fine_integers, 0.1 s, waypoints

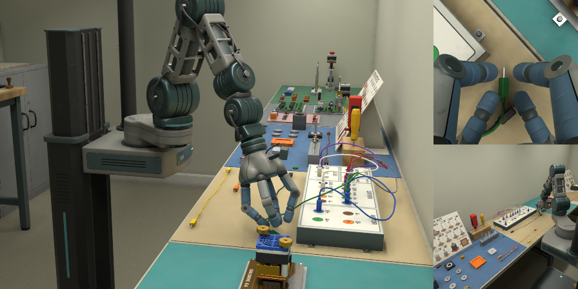R 497 -364 51, 35 -28 -89, -94 -10 -34, 33, tips 0 -26 157, 25 0 158, 0 26 158, -25 0 158. Base. Camera 617 -1551 525, -21 95 -24, 98 22 1
49727,-36449,5112,-21802,20851,-7156,3266,0,-2579,15715,2506,0,15756,0,2586,15762,-2535,0,15758,0,0,0

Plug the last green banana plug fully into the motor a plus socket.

49716,-36669,2728,-21576,21161,-6332,3256,0,-2446,15672,2504,0,15664,0,2632,15782,-2527,0,15762,1,-1,-5
